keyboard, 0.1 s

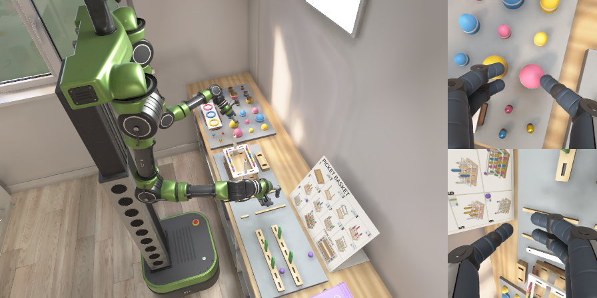R 147 1110 766, 47 87 17, -80 50 -34, 22, tips 0 -20 145, 12 19 147, -12 19 146. L -7 1166 1395, 39 87 29, 40 12 -91, 43, tips 0 31 145, 12 -30 146, -12 -29 146. Base. Camera 2070, -5 71 70, 100 7 0

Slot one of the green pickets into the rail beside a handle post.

R> d5 f10 s22 k2 e2 j6 x1
